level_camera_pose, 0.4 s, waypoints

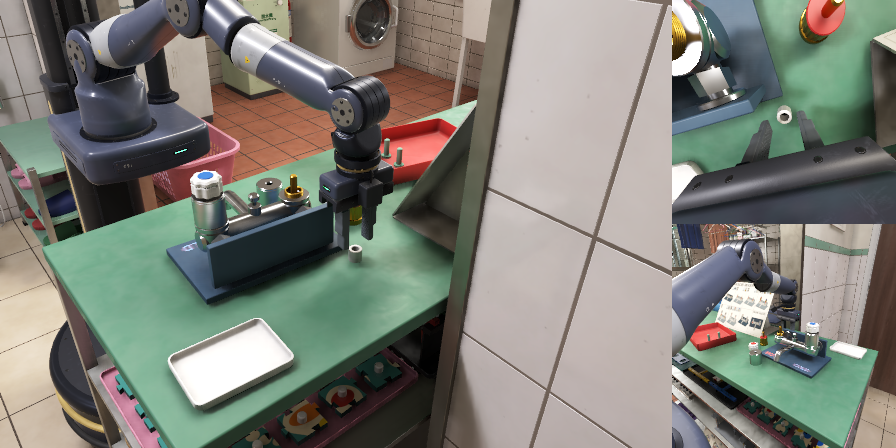R 35 505 760, 0 100 1, 81 -1 58, 38. Base. Camera 552, 0 54 84, 100 -1 0
R509626440500600501581499558038 B500500500

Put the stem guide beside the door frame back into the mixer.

R509632440
